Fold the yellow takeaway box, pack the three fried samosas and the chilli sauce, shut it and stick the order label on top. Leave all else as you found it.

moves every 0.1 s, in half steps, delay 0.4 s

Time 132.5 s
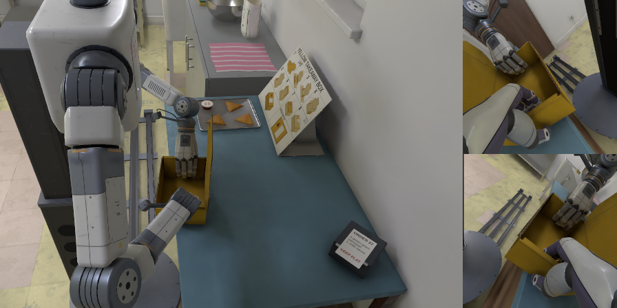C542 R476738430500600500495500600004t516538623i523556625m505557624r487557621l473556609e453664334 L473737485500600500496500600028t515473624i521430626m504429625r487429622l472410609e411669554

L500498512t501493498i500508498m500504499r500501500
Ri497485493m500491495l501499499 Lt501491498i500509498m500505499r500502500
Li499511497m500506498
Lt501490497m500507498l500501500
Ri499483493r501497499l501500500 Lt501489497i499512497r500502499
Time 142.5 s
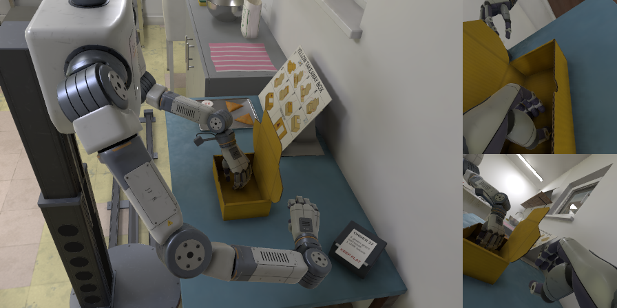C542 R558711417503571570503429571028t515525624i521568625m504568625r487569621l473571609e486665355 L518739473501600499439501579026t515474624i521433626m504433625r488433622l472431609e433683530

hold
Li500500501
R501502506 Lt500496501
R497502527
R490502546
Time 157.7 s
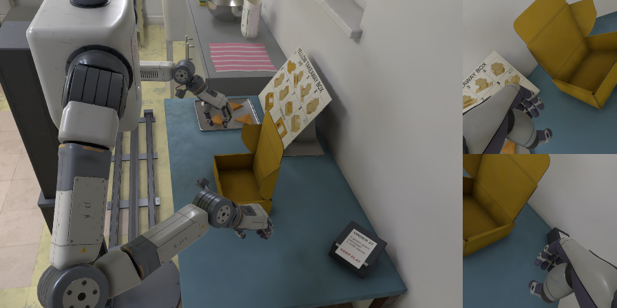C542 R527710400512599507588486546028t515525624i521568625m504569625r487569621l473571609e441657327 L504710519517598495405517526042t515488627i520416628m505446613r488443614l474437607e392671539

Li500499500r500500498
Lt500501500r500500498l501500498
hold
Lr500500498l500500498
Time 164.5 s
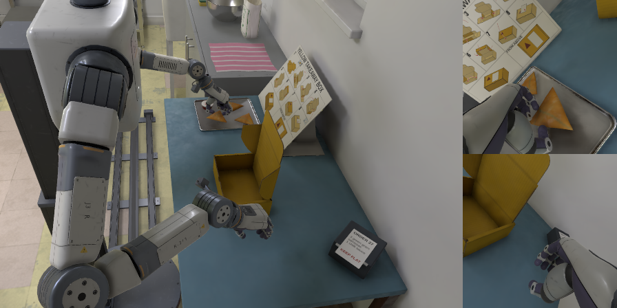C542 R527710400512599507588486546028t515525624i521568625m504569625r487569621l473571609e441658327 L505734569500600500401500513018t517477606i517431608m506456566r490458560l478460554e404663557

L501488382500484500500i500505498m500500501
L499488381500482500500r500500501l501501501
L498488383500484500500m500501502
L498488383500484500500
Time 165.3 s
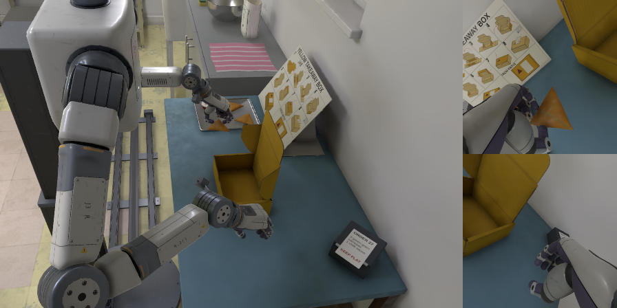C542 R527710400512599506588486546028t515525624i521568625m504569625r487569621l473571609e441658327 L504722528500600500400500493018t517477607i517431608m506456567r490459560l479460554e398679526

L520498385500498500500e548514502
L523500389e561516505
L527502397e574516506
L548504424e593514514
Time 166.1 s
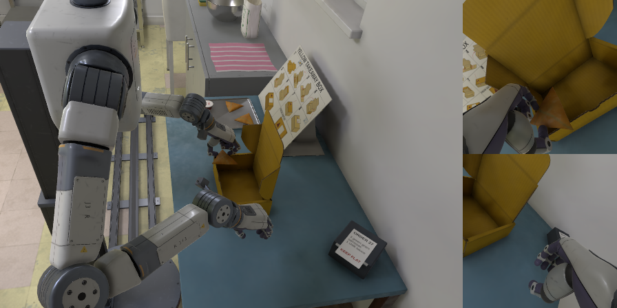C542 R526710400512599506588486546028t515525624i521568625m504569625r487569621l473571609e441658327 L510720481500600500401500484018t517477607i517431608m506456568r490459560l478460555e417685518

L512586503e503500492
L499578502e494502491
L497560501e495502492
L498532499e498500496
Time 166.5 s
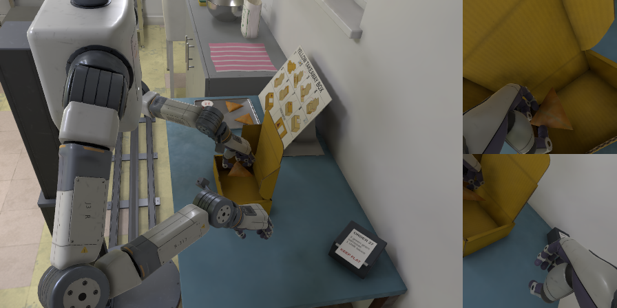C542 R527710400512599506588486546028t515525624i521568625m504569625r487569621l473571609e441658327 L525729478499600500401499484018t517477607i517431608m506456568r490459560l478460555e431686519

L500510500
hold
hold
hold
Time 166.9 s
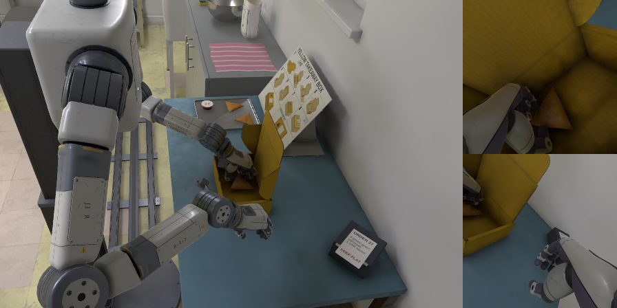C542 R526710400512599507588486546028t515525624i521568625m504569625r487569621l473571609e441658327 L525743478500600500401500484018t517477607i517431607m506456568r490459560l478460555e430686518

Lt500498499i501502499
Lt500499500i500501500
Lt500502500i500498500
Lt499505501i499496500
Lt497507500i499491500m500500502r500500501l500500501
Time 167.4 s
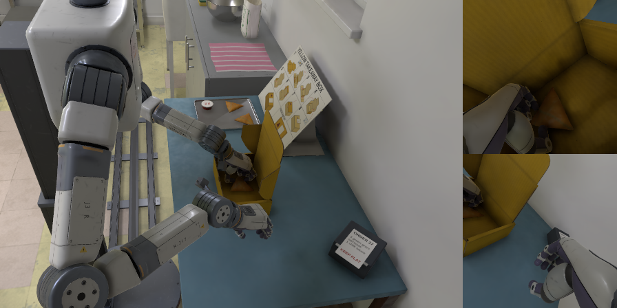C542 R526710400512599507588486546028t515525624i521568625m504569625r487569621l473571609e441658327 L525743478500600500401500484018t517477607i517431607m506456568r490459560l478460555e430686518

Lt498506500m500500504r500501503l501501502
Lt498505500i499495500m500500505r500502503l501501503
Lt501504500m500500504r500501503l501501503
Lt501503500i500499501r500500502
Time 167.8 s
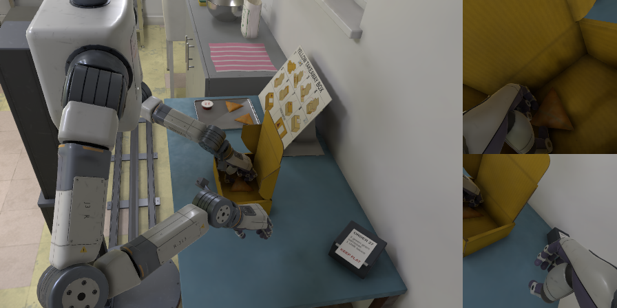C542 R526710400512599507588486546028t515525624i521568625m504569625r487569621l473571609e441658327 L525743478500600500401500484021t517479607i517429607m506456568r490459560l478460555e430686518

Li500499501r500500502l500500502
Lm500500501
Lr500500501
Lt501501500
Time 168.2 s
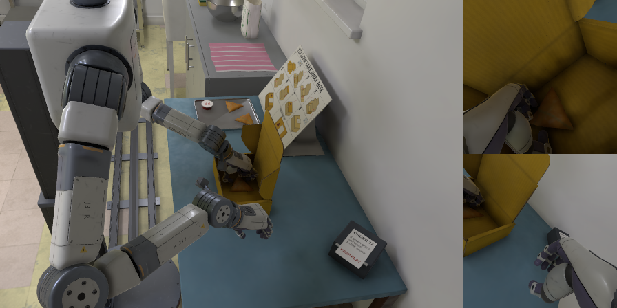C542 R526710400512599507588486546028t515525624i521568625m504569625r487569621l473571609e441657327 L525743478500600500401500484030t515485607i516422607m506456573r490460565l479461559e430686518

L500496500
L500470500
L500436500t500500499
R500500500 L493414500t500499500
L481410500
L453428499e473498513
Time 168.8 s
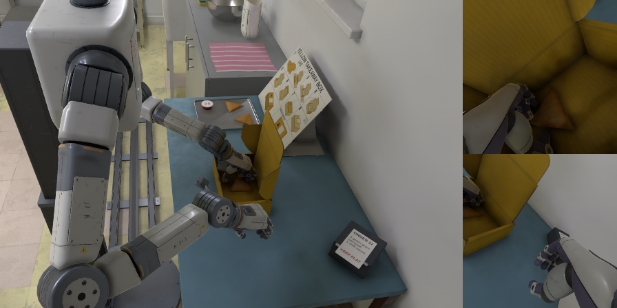C542 R527710400512599507588486546028t515525624i521568625m504569625r487569621l473571609e441658327 L525742478500600500401500484031t516485607i516422608m506456574r490460566l478461560e430686518

L430450503e451496521
L428474528e440488538
L442486558e442478558
L461496589e450468575
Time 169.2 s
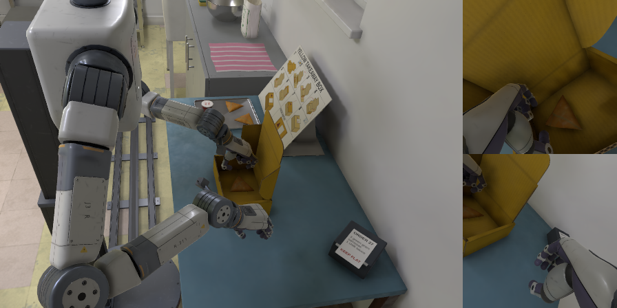C542 R527710400512599507588486546028t515525624i521568625m504569625r487569621l473571609e441658327 L522725478500600500401500484030t516484607i516422608m506456574r490460566l478461560e429686520

L473502606e457460587
L483502612e466454592
L492500611500504500500e476446591
L510500608500510500500e494442591
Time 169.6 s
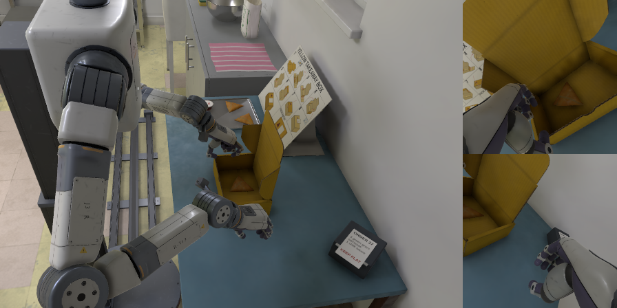C542 R526710400512599507588486546028t515525624i521568625m504569625r487569621l473571609e441657327 L508720489500600500401500484030t516484607i516422608m506456574r490460566l478461560e415681532

L528502605500516500500e514438590
L544500606500520500500
L551500606500522500500
L554500605500524500500
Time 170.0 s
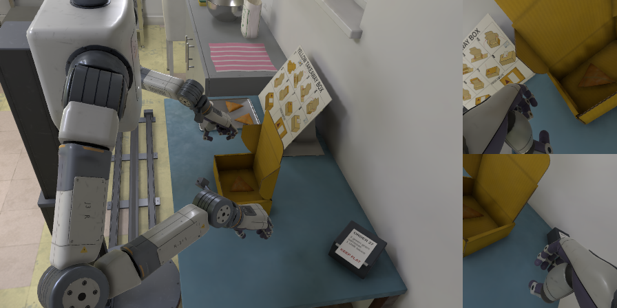C542 R527710400512599507588486546028t515525624i521568625m504569625r487569621l473571609e441658327 L506720509500600500401500486030t516484607i516422608m506456574r490460566l478461560e410673546

L553500604500524500500
L551500603500524500500
L553500604500524500500
L553500604500524500500
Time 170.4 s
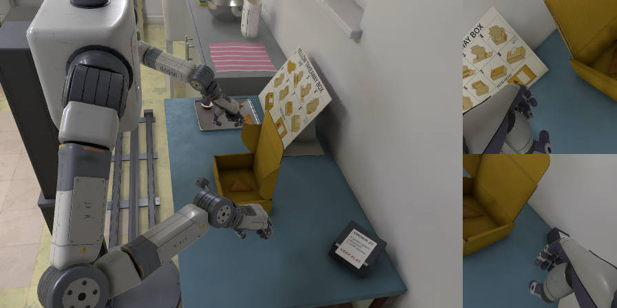C542 R527710400512599506588486546028t515525624i521568625m504569625r487569621l473571609e441658327 L516720533500600500400500503030t516484607i516422608m506456574r490460566l478461560e417657568

L551500606500522500500
L553500604500522500500
L551498596499522497500
L530498557499516497500
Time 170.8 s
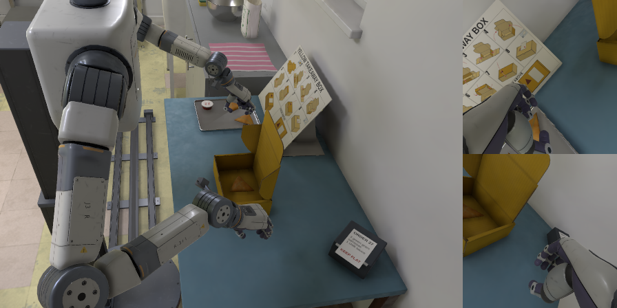C542 R527710400512599506588486546028t515525624i521568625m504569625r487569621l473571609e441658327 L527720555499600501402499521030t516484607i516422608m506456574r490460566l478461560e428645577

L509500520
hold
hold
hold
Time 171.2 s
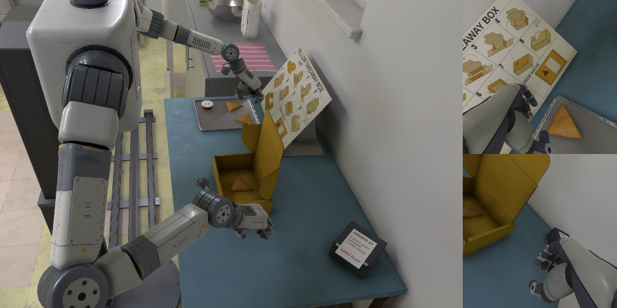C542 R527710400512599506588486546028t515525624i521568625m504569625r487569621l473571609e441658327 L536720573500600500406500533030t516484607i516422608m506456574r490460566l478461560e437645576

hold
hold
L500502500
hold
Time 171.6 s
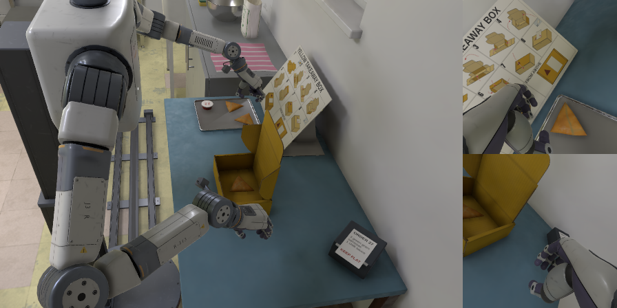C542 R526710400512599507588486546028t515525624i521568625m504569625r487569621l473571609e441658327 L537720574500600500406500535030t516484607i516422608m506456574r490460566l478461560e438646576

hold
hold
L501546498
L500590496500498500500
L499602494
